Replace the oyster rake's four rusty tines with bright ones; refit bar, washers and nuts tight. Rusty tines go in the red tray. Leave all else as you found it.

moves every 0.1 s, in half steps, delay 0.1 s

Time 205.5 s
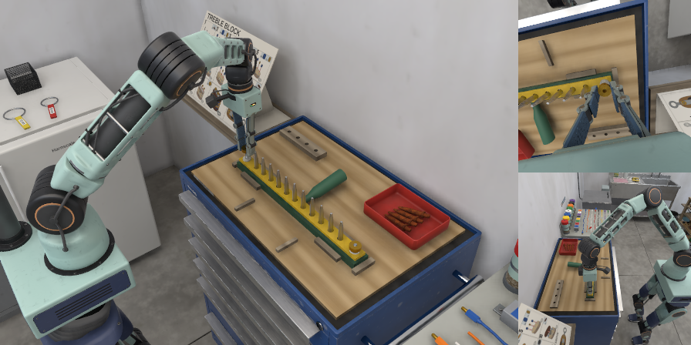C538 R477702533500600500436500577026e454599456

hold
hold
hold
R500510500
R500518500
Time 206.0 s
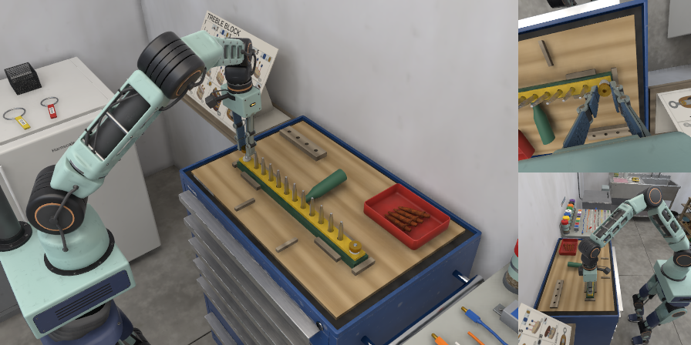C538 R477703534500600500436500577026e454599456

R500522500
R500520500
R499512498
R500504500
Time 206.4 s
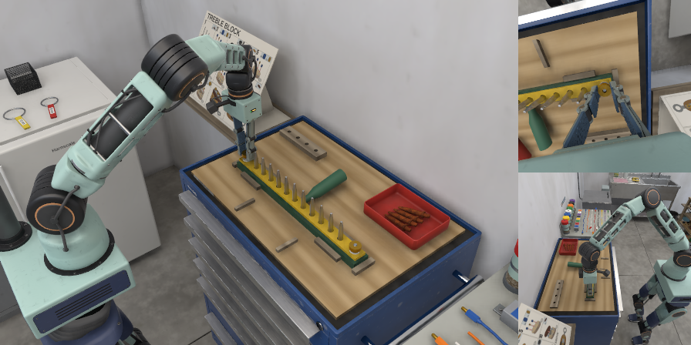C538 R477707534500600500437500577026e455601457

hold
hold
R500504500500550500500
R499504498500598500500
R499504498500618500500
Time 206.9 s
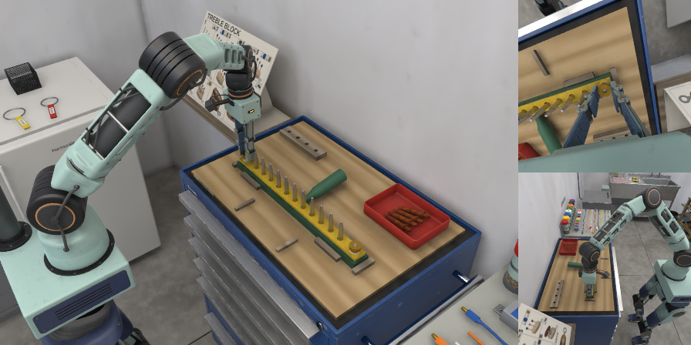C538 R477707533500600500457500590026e454600457

R499502498501620502500
R500502500503622501500
R500502500500622500500
R500502500500620500500
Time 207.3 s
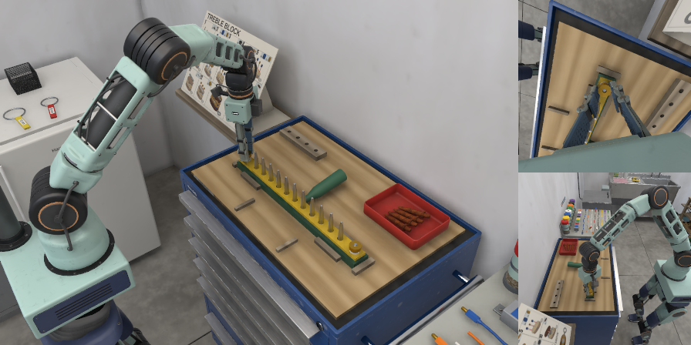C538 R477706533500600500544500590026e447595462

R500502500500618500500
R500502500500620500500e476490519
R500502500500620500500
R500502500501620502500
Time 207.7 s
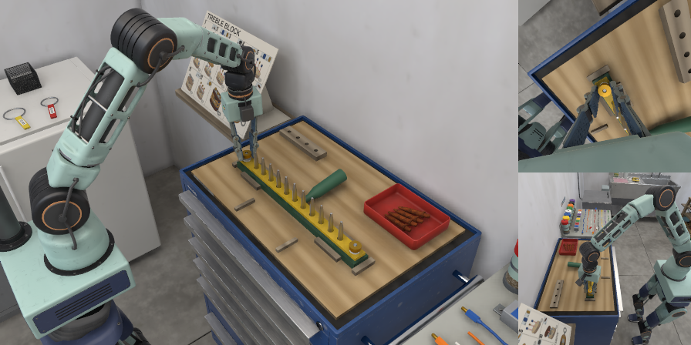C538 R478706533500600500599500511026e440591468

R500502500501618502500
R500502500500618500500
R500502500500620500500
R500502500501620502500
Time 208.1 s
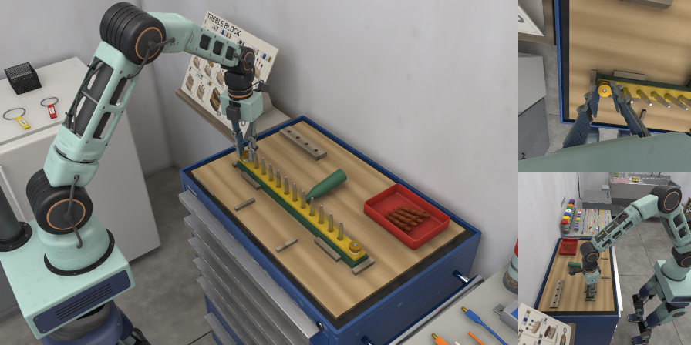C538 R478706533500600500578500438026e436590472

R500502500501618502500
R500500500500620500500
R500500500500620500500
R500500500500620500500
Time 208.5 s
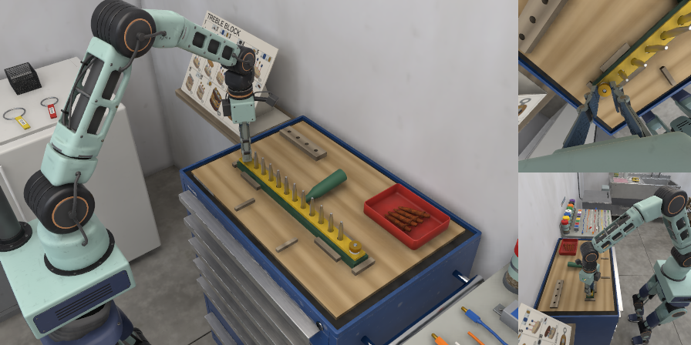C538 R478706533500600500490500401026e429589477

R500500500500620500500
R502500499500618500500
R502500499500620500500
R500500500500620500500e484502517
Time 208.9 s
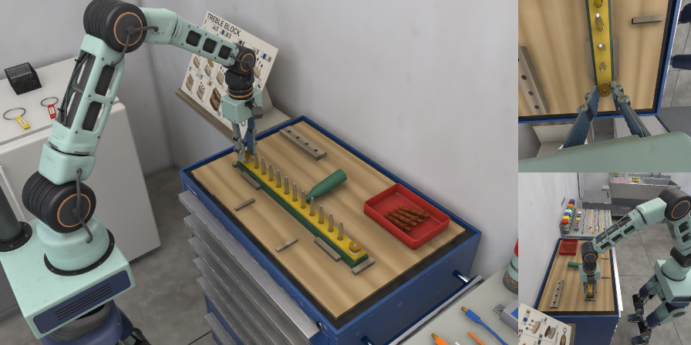C538 R478706533500600500416500446026e424589482

R500500500500620500500
R500500500500618500500
R500500500500610500500
R500500500500570500500
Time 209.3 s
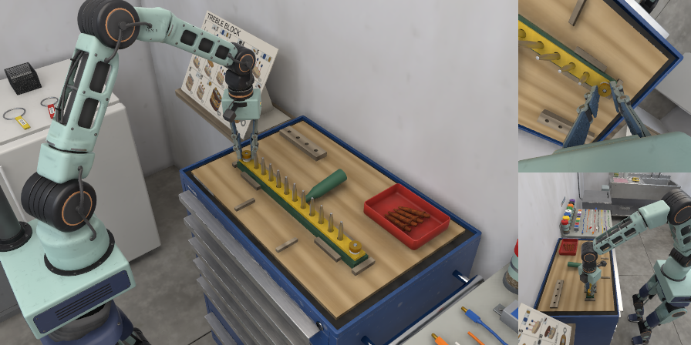C538 R478706533500600500402500520026e421589485

R500500500498526501500
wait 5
R502502499
hold
hold
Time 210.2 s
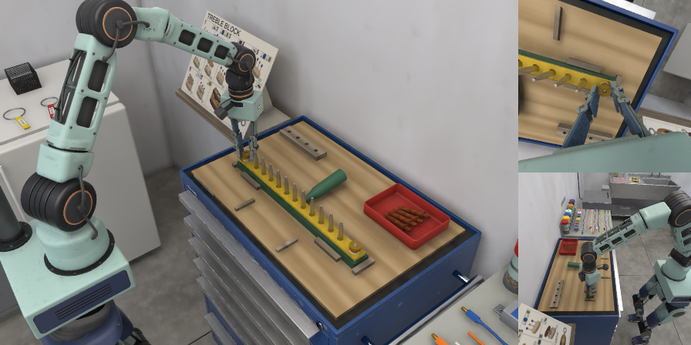C538 R478706533500600500408500540026e419590487

R502502499500500500510
R502502499500500500507
hold
hold
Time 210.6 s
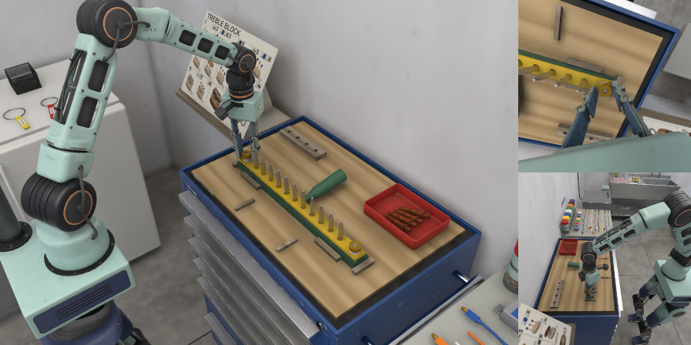C538 R479706533500600500408500540033e420590487

R498498501500474500500
R498498501500426500500
R500500500502392499500
R500500500503382501500
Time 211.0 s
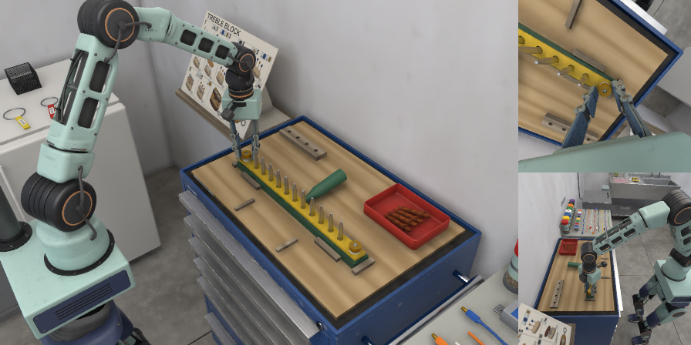C538 R478706533501600500400501494033e422589485

R500498500500380500500
R500498500500380500500
R500500500500380500500
R502500499500380500500
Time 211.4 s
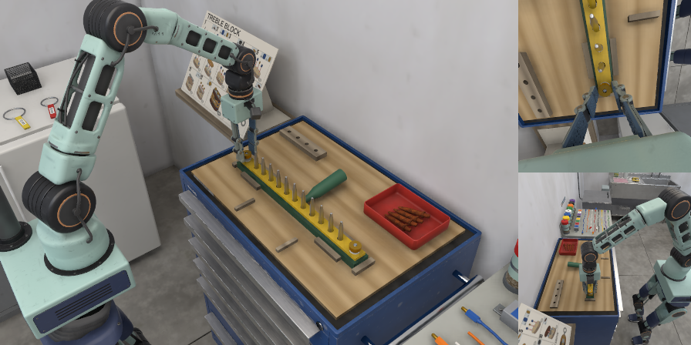C538 R478706533500600500434500425033e425589481

R500500500500380500500
R500500500500380500500
R499500498500382500500e527502473
R500498500500382500500
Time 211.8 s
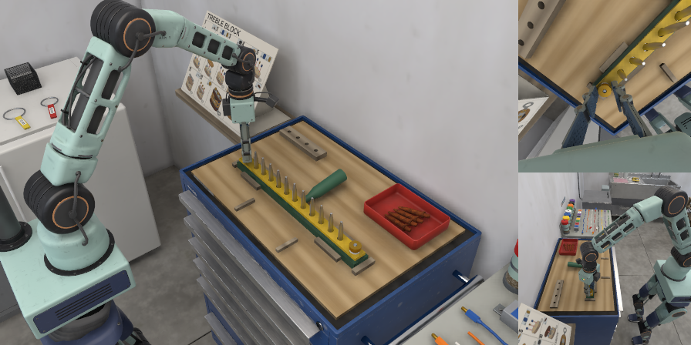C538 R478706533500600500527500404033e431589475

R500498500500380500500
R500500500500380500500
R500502500500382500500
R500500500500382500500
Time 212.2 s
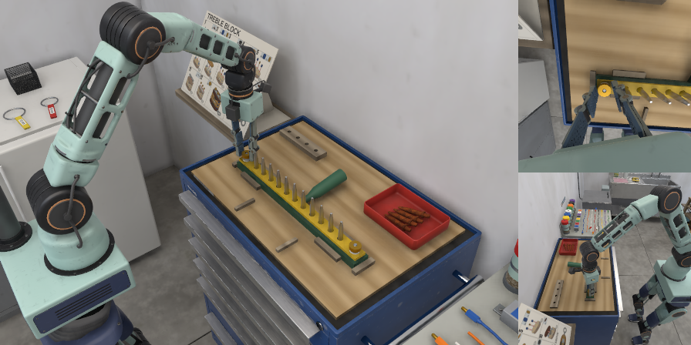C538 R478706533500600500587500451033e435590472

R500500500500380500500
R500500500499380498500
R500500500499380498500
R500500500500382500500e531514473
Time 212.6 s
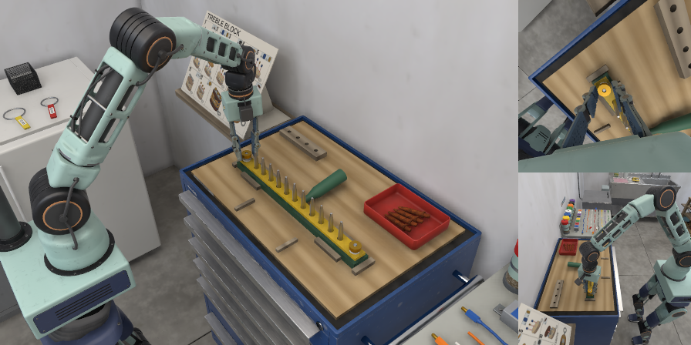C538 R478706533500600500588500548033e442592466

R500498500500380500500
R500500500500382500500
R498500501500382500500
R499500498499380498500
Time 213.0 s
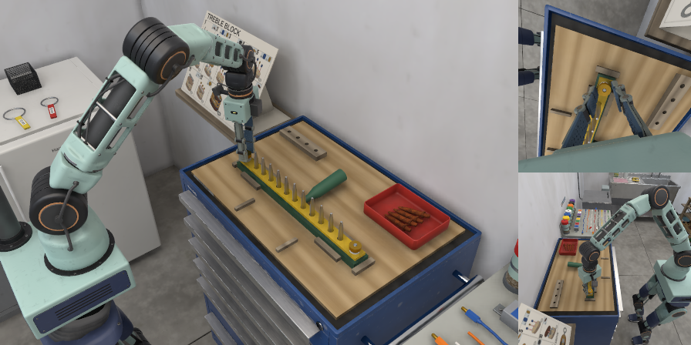C538 R477706533500600500518500598033e448596461

R502500499499406498467
R500500500500456500500
hold
hold
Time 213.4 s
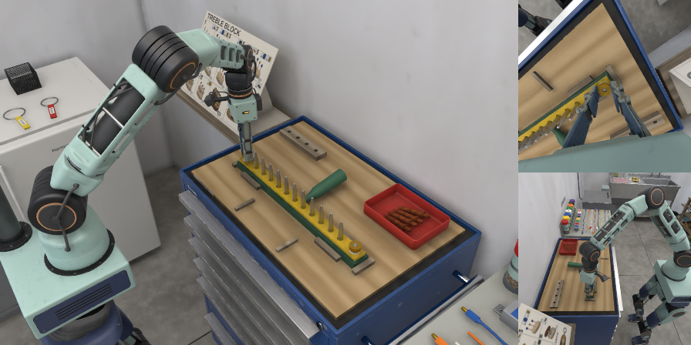C538 R477706533500600500475500597027e451597459

hold
hold
R499500498500528500500
R499500498500574500500
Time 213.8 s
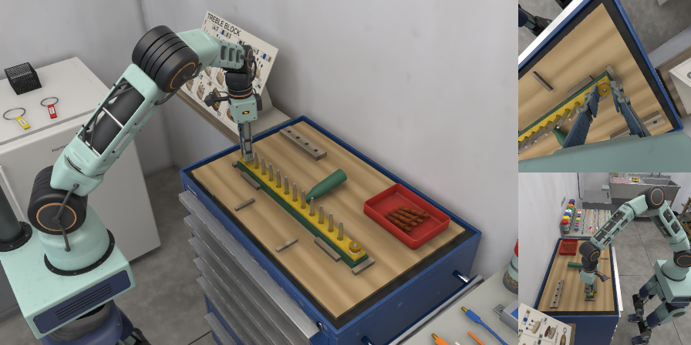C538 R477706533500600500477500597026e451597459

R499500498501608502500e480486517
R500500500501618502500
R500500500501620502500
R500500500500620500500
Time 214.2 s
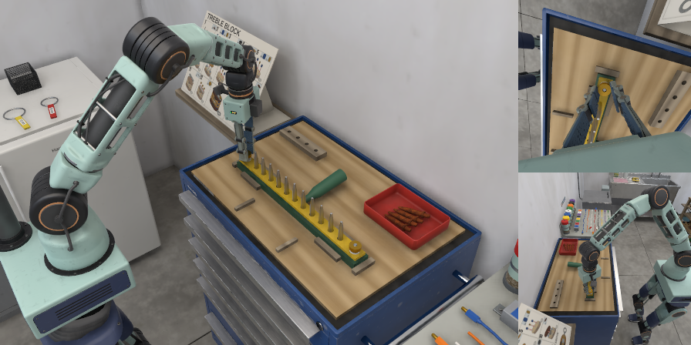C538 R478706533500600500553500585026e447595462

R500500500500618500500
R500500500500620500500
R500500500500620500500
R501500502500620500500
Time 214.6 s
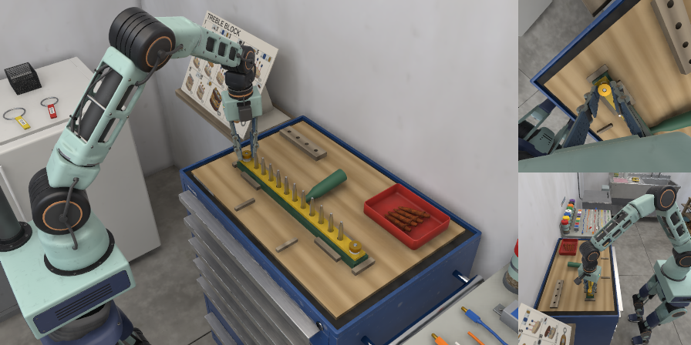C538 R478706533500600500599500512026e440591467

R501500502500620500500
R501500502501618502500
R503500501501620502500
R503500501500620500500
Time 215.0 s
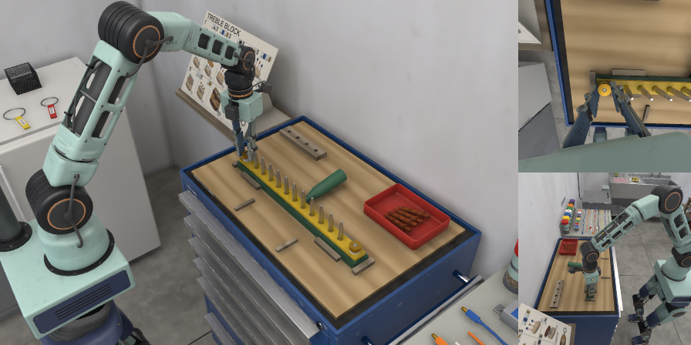C538 R478706533500600500563500423026e433589474

R503500501500620500500
R502500499500620500500
R502500499500620500500e482496514
R502500499500620500500
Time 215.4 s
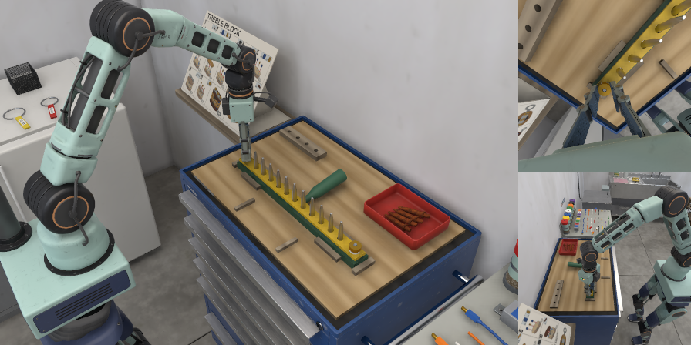C538 R478706533500600500479500402026e429589478

R502500499500620500500
R502500499500620500500
R502500499499622498500
R502500499497620499500
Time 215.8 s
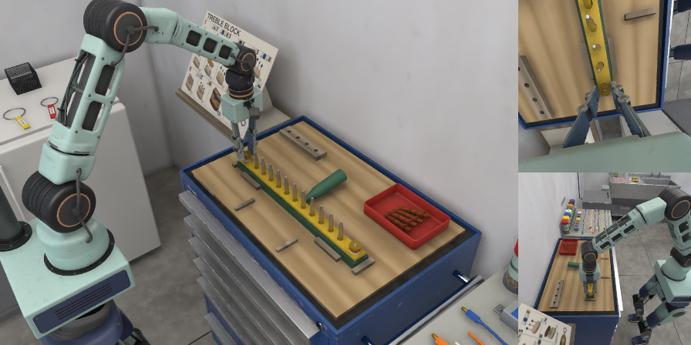C538 R478706533500600500410500455026e424589482

R501500497498620501500
R501500497500620500500
R501500497498592501500
R501500497498546501500
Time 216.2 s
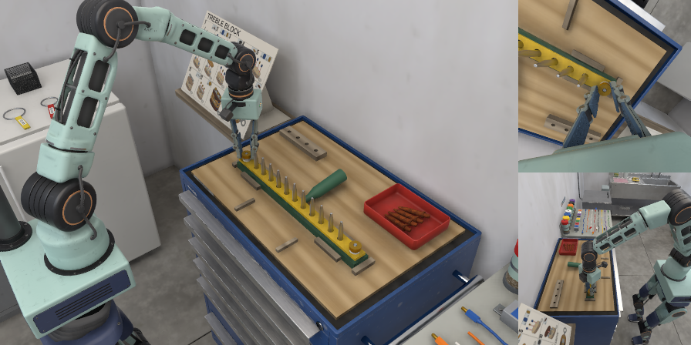C538 R478706533500600501404500530026e420589486

hold
hold
R501500497500500500510
R501500497500500500507
